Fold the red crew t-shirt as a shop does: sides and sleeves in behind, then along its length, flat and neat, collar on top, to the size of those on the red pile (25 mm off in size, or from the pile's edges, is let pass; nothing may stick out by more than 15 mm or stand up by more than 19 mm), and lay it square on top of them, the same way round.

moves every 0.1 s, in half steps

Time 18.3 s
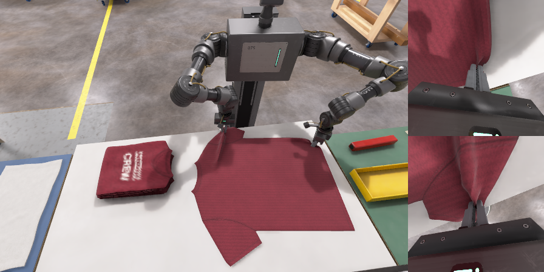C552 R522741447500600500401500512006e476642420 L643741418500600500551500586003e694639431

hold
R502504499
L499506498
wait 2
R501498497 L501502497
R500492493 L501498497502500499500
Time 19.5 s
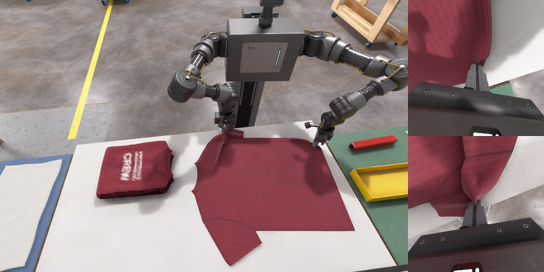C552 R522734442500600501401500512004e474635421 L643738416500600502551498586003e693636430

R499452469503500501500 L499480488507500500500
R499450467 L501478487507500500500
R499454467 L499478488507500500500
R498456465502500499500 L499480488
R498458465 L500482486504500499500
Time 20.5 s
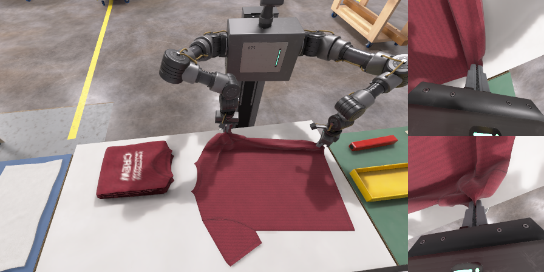C552 R522713425500600505401499512004e468616427 L643728410500599512551490585003e689630428

R497462456 L499484484506500498500
R498464453 L499484481507500500500
R498464451502500499500 L499484481506500501500
R500464447 L501484480507500500500
R498466443503500501500 L501484480
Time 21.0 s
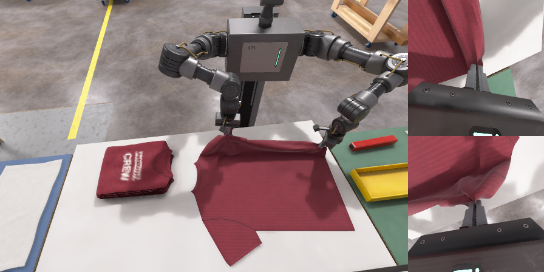C552 R522704414501600507401500512004e469611429 L643725405500598517551485585003e686628427

R497488442 L500494478506500498500
R497514442 L499506477506500498500
R498532443 L500514478507500500500
R497534446502500499500 L498514479506500501500
R499532452 L499512481506500501500
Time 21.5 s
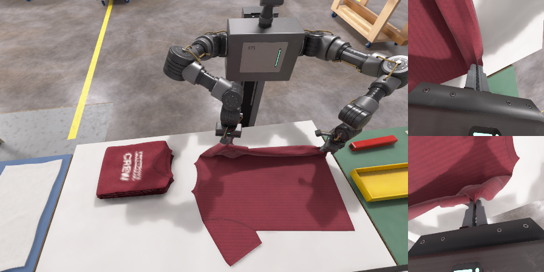C552 R521707400500600509401499512004e474613425 L643725400500597523551481584003e681629424

R499530455503500501500e528520484 L499510484504500499500
R498532458e532518483 L500510486506500498500
R498532458 L500512486506500498500
R500532461500500500500 L500514486507500500500
R499534462502500499500 L500514486506500501500
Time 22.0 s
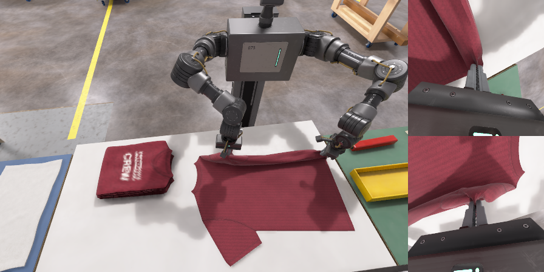C552 R521714390500599510401499512004e481619422 L643728396500596528551476583003e675631420

R499534462 L498512487506500501500
R498536465503500501500 L500514486506500498500
R499538467 L499516488506502498500
R499540467 L500516486506502498500
R498542468500500500500 L498516487506500501500
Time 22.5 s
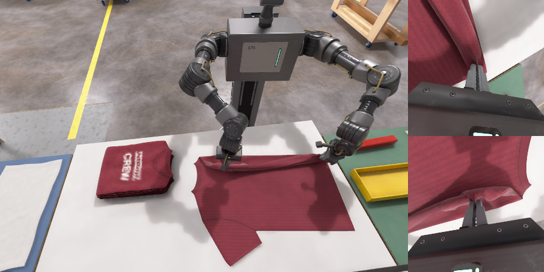C552 R521723381500599513401498512004e488627418 L643732393501595532552472581003e669635417

R499542467502500499500 L499516488506500501500
R499542469 L500518490504500499500
R500540471e533546492 L500516490504500499500
R499536477e528542495 L500514490504500499500
R499528481500500500500e525538495 L500510493504500499500
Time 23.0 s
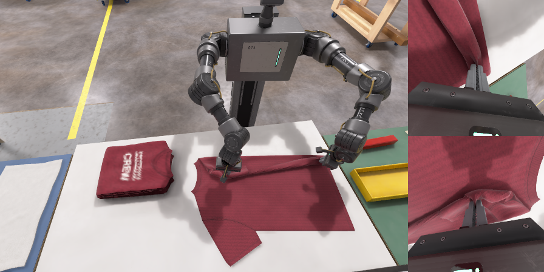C552 R521733374500599514401499512004e496637416 L643736390500593537551469580003e662638415

R498520487e519524497 L499508496
R499514491e515518497
Re506506498 L502502499
hold
hold
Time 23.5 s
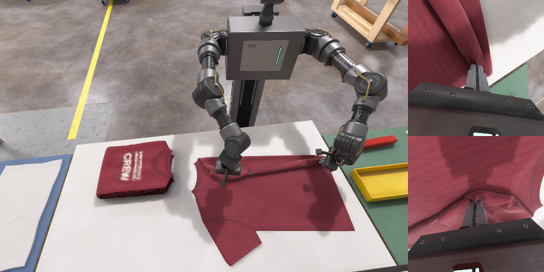C552 R521736372500599514401499512004e500641415 L643737390500593537551468579003e660639414

R500500500
hold
hold
hold
R499494503 L498498501
R501488504 L498496501
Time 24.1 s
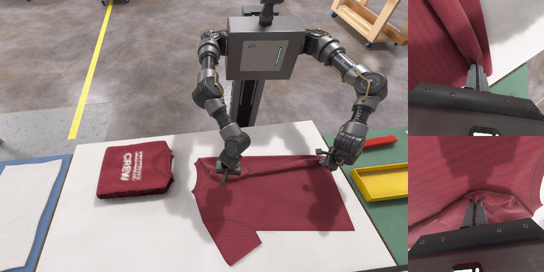C552 R521736372500599514401499512004e499640415 L643737389500593537551468579003e660639414

R498476508 L499490503e504484499
R499466513 L501486504497500499500e509474503
R499454520 L501482509496500501500
R501446526498500501500 L500478510496500501500
R501444533 L502478513496500501500
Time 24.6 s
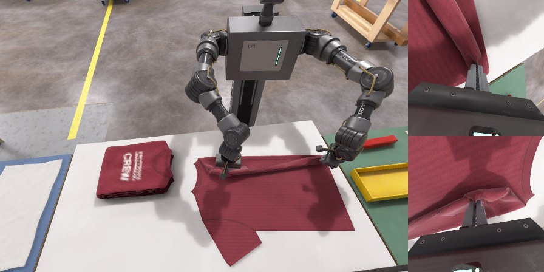C552 R521726376500599513401498512004e493633416 L643733391500594535551470580003e663635415

R503444537 L499476513494500499500
R501448538499500498500 L500478514
R499454537 L500482514497500499500
R499462534 L501486512497500499500
R499470534 L501488512
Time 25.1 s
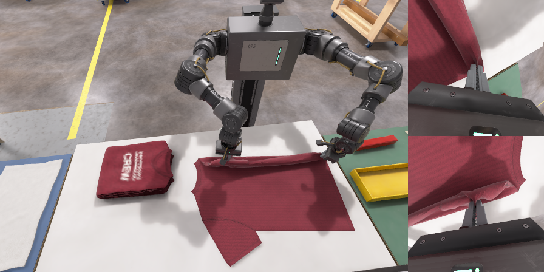C552 R521715385501599511401499512004e483624419 L643729394501595531551472581003e669630418

R501478531 L500492510498500501500
R501486526503498501500 L501494509
R502494521e493488504 L500496507
R500500517504500499500e499488503 L501498504
R499506513504500499500 L501502504
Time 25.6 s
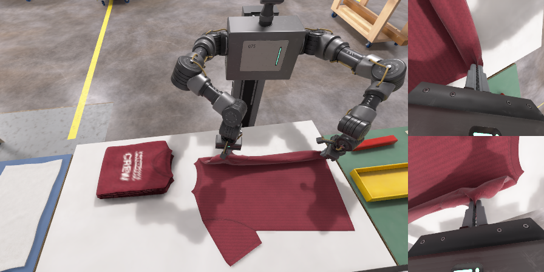C552 R521713390500599514401499512004e480620421 L643728396500595531551473582003e671629419

R498514508504500499500 L499504503
R499520503504500499500 L500506500502500499500
R499524498507500500500 L501508497
R500528493507500500500 L501510497504500499500
R499534488507500500500 L499512496
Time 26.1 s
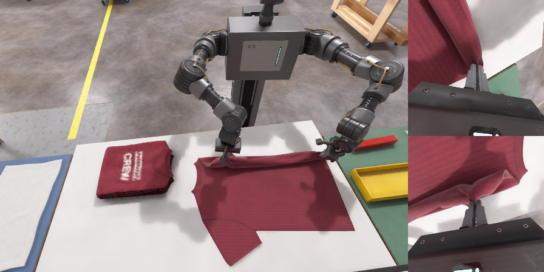C552 R521717390501598518401498512004e482624420 L643729396501595532551472581003e670630418

R500538486506500501500 L499514496504500499500
R499540484507500500500 L500516493
R499542481507500500500 L500516493504500499500
R500544478507500500500 L499516491
R500542478506500501500 L499516491504500499500
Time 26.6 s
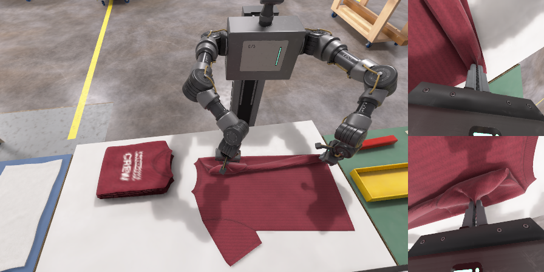C552 R520727386501597524401498512004e490632417 L643733394501594535551469580003e666633416

R499536481504500499500 L502514492
R500528486504500499500 L500512493503500501500
R499522488 L499508496
R498516494 L501506497
R499510496 L502504499502500499500
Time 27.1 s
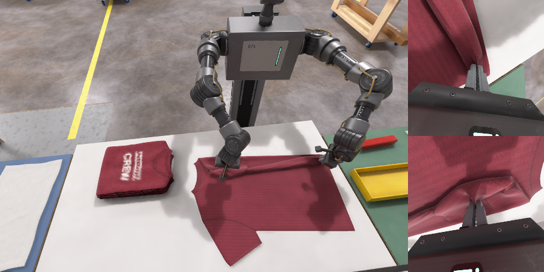C552 R520734383501596527401497512004e498638416 L643736392501593537551468580003e663636415

L500502500
hold
hold
R500500500503500501500
hold
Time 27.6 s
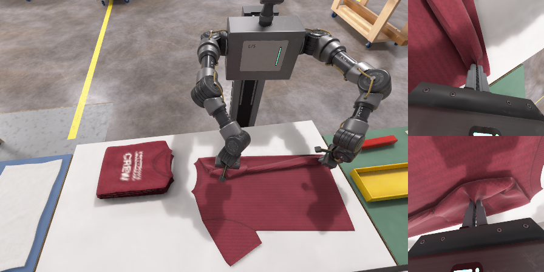C552 R520735383501596528401497512004e499639416 L643736392501593538551467580003e662637415

hold
hold
R499494503497500499500 L498498501
R499486503 L499494503498500501500
R499474506496500501500 L501490504496500501500
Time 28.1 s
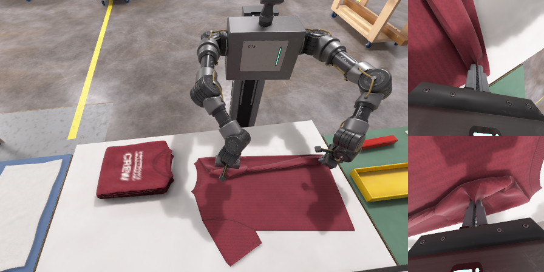C552 R520733383501596527401497512004e498638416 L643735392501593537551468580003e662636415

R501464512496500501500 L500486507494500502500
R502450518493500500500 L501482512493500500500
R501442523492500498500 L500478514493500500500
R501440531490500500500 L501476516490500500500
R500444539490500500500 L500478517488500501500
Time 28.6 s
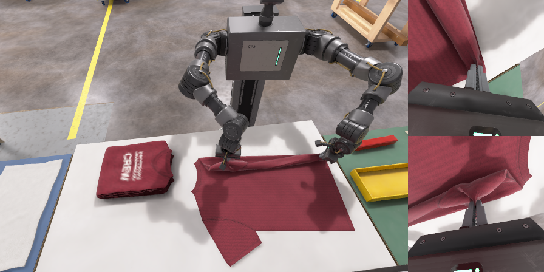C552 R521721388501598520401498512004e487628418 L643731395501595530551474582003e670632418

R500448543491500501500 L501480519488500501500
R502452547491500501500 L501484519488500501500
R503462551491500501500e459462521 L501486519490500500500
R503468554492500498500e459470521 L500490522490500500500
R500474558492500498500 L501492523490500500500
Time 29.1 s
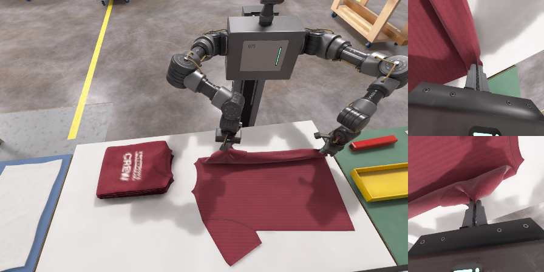C552 R521711400500599512401499512004e475619423 L643728400501598521551481584003e678628422

R500480560493500500500 L501494523488500501500
R501488562493500500500 L500496522488500501500
R501494562493500500500 L501498523489500502500
R502502564493500500500 L501502523491500501500
R500508565494500502500 L501504523490500500500
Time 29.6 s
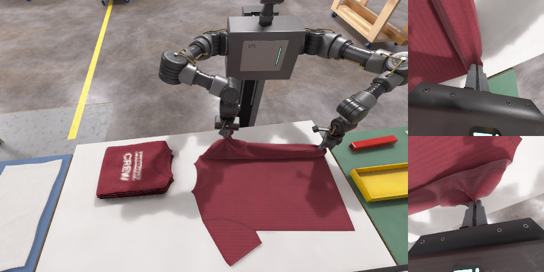C552 R521709415500600505401500512004e467617426 L643727405500599513551489585003e686627426

R501514567496500501500 L500506524490502500500
R502520564496498501500 L500508524490500500500
R502526564e502512496 L500510522491500501500
R501532562497500499500 L500512522491500501500
R500536558497500499500 L501514519491500501500
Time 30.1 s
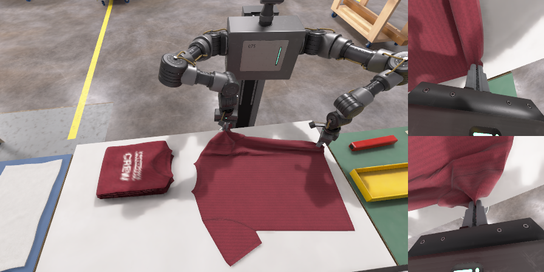C552 R521715430500600502401500512004e466620426 L643729411500600504551496586003e690628429

R500538553 L501514519493500500500
R499536544 L500512514494500499500
R499532534 L501512512496500501500
R500522522 L501510509
R500514514
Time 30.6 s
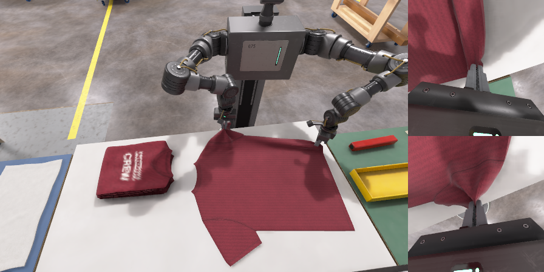C552 R521723439500600501401500512004e468628424 L643732414500600501551499586003e692630430

hold
R500498500 L500498500
R499492491 L499496498502500499500
R500484486502500499500 L499494496
R498480479503500501500 L499490491504500499500
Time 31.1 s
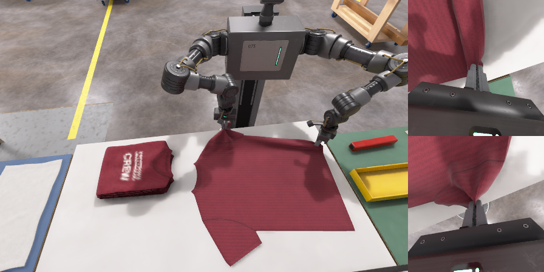C552 R521721437500600502401500512004e468627424 L643732413501600501551498586003e691630430

R499476474504500499500 L499488488507500500500
R499474469504500499500 L499488488508500502500
R500472464504500499500 L499490488509500499500
R499474462506500501500 L500490486509500499500
R500478461507500500500e496478505 L499490484509500499500
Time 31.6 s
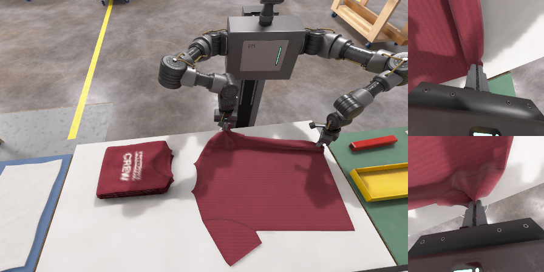C552 R521715429500600506401499512004e465622426 L643729410501600509551492586003e689628428

R499482460507500500500 L499492484508500502500
R500484457507500500500 L499492484510500500500
R498488458507500500500 L500494483509500499500
R499490455507500500500 L499496481509500499500
R499496455507500500500 L499498481509500499500
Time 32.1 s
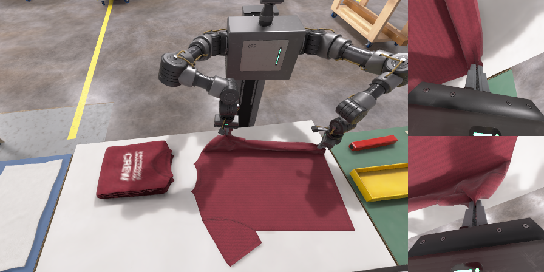C552 R521712419500599513401499512004e466620426 L643728406501599516551486585003e685628426

R499500455506500501500 L499500484510500500500
R499504455506500501500 L500500483510500500500
R498506453507500500500 L500502483509500499500
R498512453507500500500 L499504481509500499500
R499516452507500500500 L499508481509500499500
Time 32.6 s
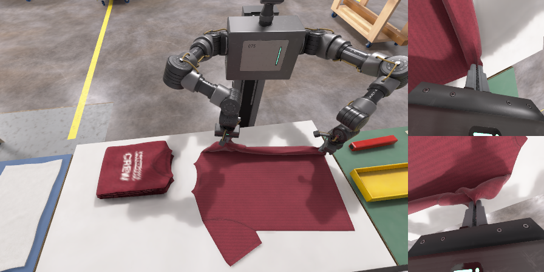C552 R521714408500598519401498512004e471621424 L643728402501597524551479583003e680628423

R499522452507500500500 L499508481510500500500
R499524452507500500500 L499510481509500499500
R498530451507500500500 L499512481509500499500
R498534451507500500500 L499514481507500500500
R498542451507500500500 L502516482507500500500
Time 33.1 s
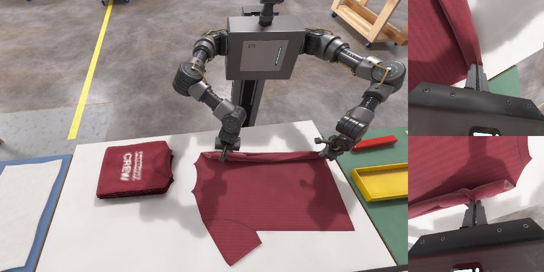C552 R520721396500597526401497511004e481626420 L643731397501595531551473582003e673631419

R499546452507500500500 L500516483507500500500
R500546457504500499500 L500516483507500500500
R500542461504500499500 L499516484507500500500
R499538467503500501500 L499516488
R498532472503500501500 L499512491504500499500
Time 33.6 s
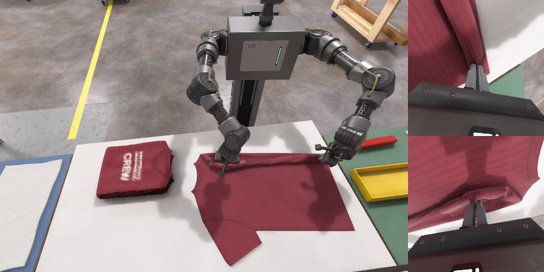C552 R520731386501595530401497511004e494636416 L643735393500593536551468580003e665635416

R500524483 L501510494
R500514490 L501506497
R499508496500500500500
hold
R500500500
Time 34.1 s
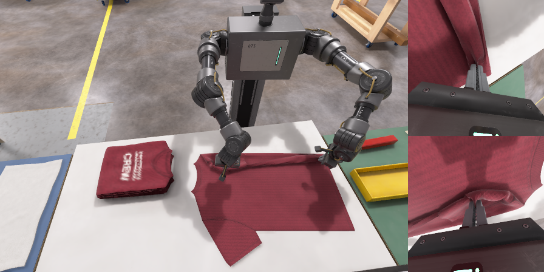C552 R520734384501595531401497512004e499639415 L643736393501593537551468580003e663637415

hold
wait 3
R499500496 L501500497
R500500493500500500512 L499500496500500500511
R500500490 L500500493
R500500490500500500525 L500500493500500500525
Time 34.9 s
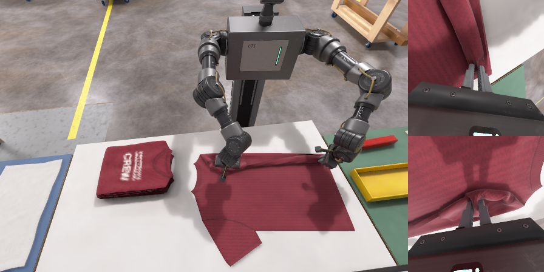C552 R520734383501595531401497512014e501640415 L643736392501593537551468580010e662637415

R499500491 L499500491
L499500488
L499498484
R501500497 L500498486
R499500496 L499500488
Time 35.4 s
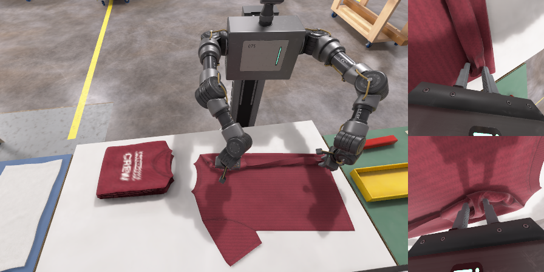C552 R520734382501595531401497512032e503640415 L643736389500593537551468580028e659638414

R500500493 L500500493
R500498490497500499500 L499500491494500499500
R500498486496500501500 L499498488493500500500
R498494479491500501500 L498494482490500500500
R498492475491500501500 L497492478488500501500
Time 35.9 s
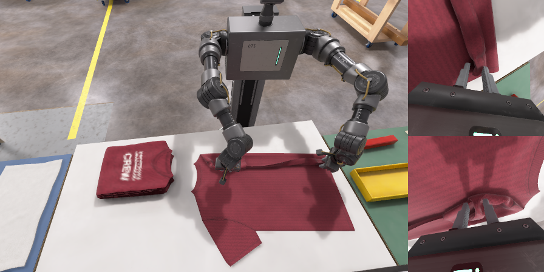C552 R520733379500596528401497512032e504641415 L643736386501594534551471581028e659637414

R498488472488500501500 L498488475486498500500
R498486472488500501500 L500484476486496500503
R499480474487500499500 L500480478484496498500
R497476478487500499500 L501478480484496498500
R495474482486500500500 L500472483487494499500
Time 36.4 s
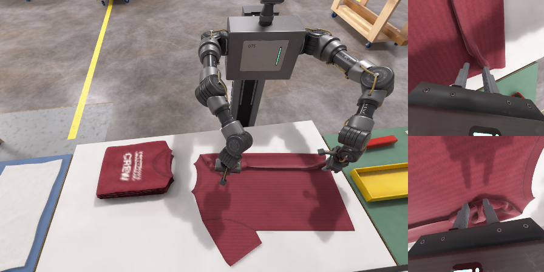C552 R520730373501598519401498512032e502637415 L643732380501598522549480585031e663633415

R494470484487500502500 L500468483487492499500
R494468487488500501500 L503466486486492500500
R494464492487500499503 L504464488484490498504
R491460494486500500500 L506460491486488500500
R492458498486500500500 L503456493487488499500
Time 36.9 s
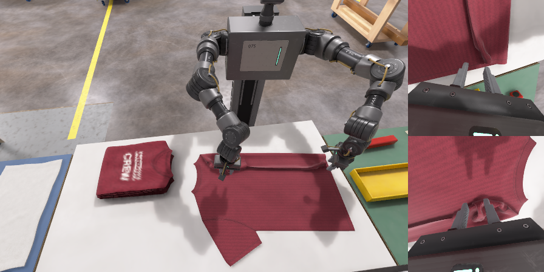C552 R518722370500600508401499512035e493630417 L643724377500599511542490590035e670627418

R488456503486500500500e458452514 L505452497487486499500
R488454508487500499500e453454517 L506450498487484499503
R485452513488500501500 L508450502488480501500
R484448516488500501504 L508446504488480501500
R480446521486500500500 L509444506490478500500
